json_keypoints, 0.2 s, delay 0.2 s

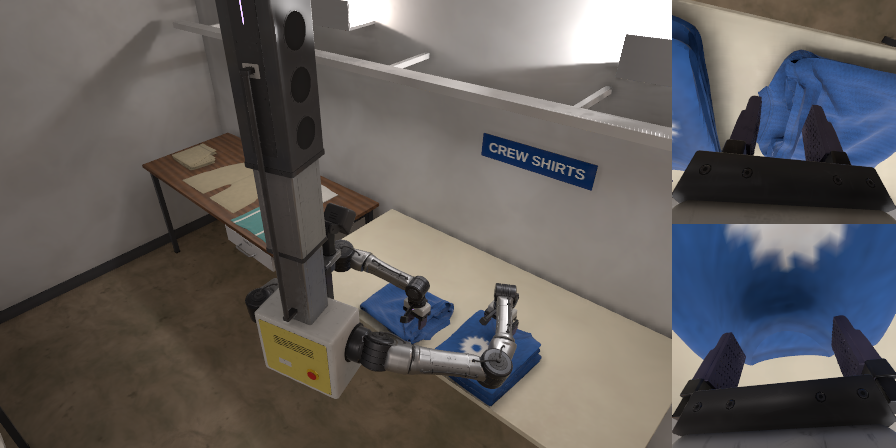R 533 -511 103, 4 0 -100, 26 96 1, 94. L 402 -220 114, 1 0 -100, 28 96 0, 46. Base. Camera -914 -742 1529, 70 46 -55, 51 -86 -7
{"right": {"points": [528.2, -511.3, 223.3, 517.9, -566.2, 102.8, 547.9, -456.2, 104.1]}, "left": {"points": [400.9, -220.1, 234.0, 410.7, -188.4, 114.1, 392.3, -251.8, 114.0]}, "base": [0.0, 0.0, 0.000]}

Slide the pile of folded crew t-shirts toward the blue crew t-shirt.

{"right": {"points": [610.9, -536.2, 217.0, 602.8, -593.4, 97.3, 634.2, -483.8, 97.1]}, "left": {"points": [400.7, -220.2, 233.8, 410.4, -188.6, 113.8, 392.0, -251.9, 113.8]}, "base": [0.1, 0.0, 0.000]}
